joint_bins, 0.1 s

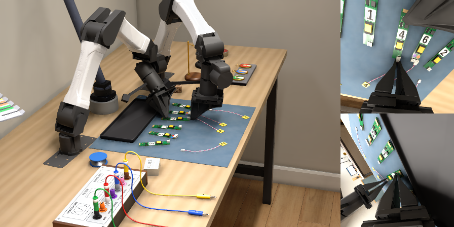R joints 80 34 98 55 136 8, 234 0 14, 69 -20 -69, -67 18 -72, 3. L joints 39 35 84 64 86 55, 325 24 13, -8 -3 -100, -28 96 0, 7. Camera 985 -1539 823, -39 82 -43, 91 41 -3

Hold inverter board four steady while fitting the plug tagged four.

128 128 128 128 128 128 12 128 128 128 128 128 128 0
